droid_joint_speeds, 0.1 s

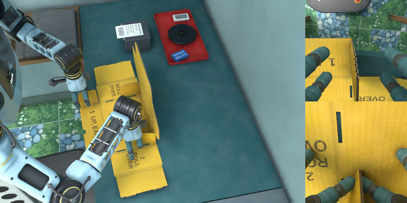R joints 21 22 -49 95 30 -93 -43, 401 -104 15, 1 0 -100, -1 100 0, 99, tips 19 -58 130, 19 57 131, -19 7 125, -19 -7 125. L joints -2 31 -47 129 19 -103 -34, 253 112 59, 1 0 -100, 1 100 0, 65, tips 19 42 131, 19 -40 132, -19 -40 132, -19 40 132. Torso joints 773. Base. Camera 346 -615 1022, 14 54 -83, 97 -26 -1

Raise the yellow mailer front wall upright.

[0.00, 0.00, 0.00, 0.00, 0.00, 0.00, 0.00, 0.12, 0.000, 0.000, 0.000, 0.000, 0.000, 0.000, 0.000, 0.000, 0.000, 0.000, 0.000, 0.000, 0.00, 0.00, 0.00, 0.00, 0.00, 0.00, 0.00, 0.32, 0.000, 0.000, 0.000, 0.000, 0.000, 0.000, 0.000, 0.000, 0.000, 0.000, 0.000, -0.009, 0.000, 0.000, 0.000, 0.00]
